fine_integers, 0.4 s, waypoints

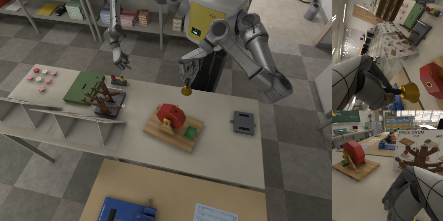R 473 -331 161, -25 52 -82, 91 42 -1, 0, tips 23 48 87, 19 52 134, 7 47 81, -11 43 72. L 557 157 428, 44 30 -84, -57 82 -1, 3, tips 16 -36 134, 18 -62 136, 7 -49 68, -12 -46 60. Camera 1058 410 1039, -44 -32 -84, -60 80 0
47253,-33148,16067,-13961,-21808,-4296,0,2253,4776,8655,1877,5178,13420,713,4748,8069,-1082,4317,7152,55744,15674,42821,-7823,24719,2198,273,1620,-3630,13422,1779,-6151,13583,707,-4895,6754,-1159,-4631,6001

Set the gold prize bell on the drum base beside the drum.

47238,-33203,16062,-13963,-21802,-4308,0,2248,4710,8735,1878,5183,13421,669,4681,8143,-1083,4318,7145,54944,4728,37380,-8197,24576,2095,0,1816,-5391,12847,2025,-4433,12844,704,-4849,6769,-1110,-4609,6023
